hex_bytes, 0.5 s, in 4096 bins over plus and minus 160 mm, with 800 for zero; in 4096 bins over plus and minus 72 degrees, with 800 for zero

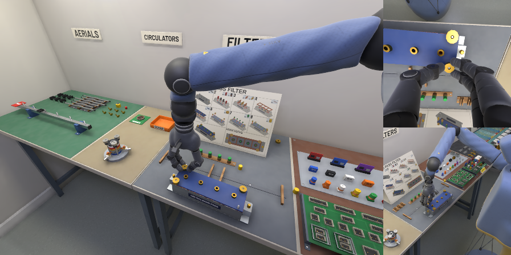R -24 491 450, 0 100 0, -91 0 41, 11, tips 0 -16 176, 15 16 177, -15 19 178. Camera 577, 0 57 82, 100 0 0

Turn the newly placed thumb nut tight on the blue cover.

81B80A8027FA7FAB78ED780073E84C80086D8208008AB836
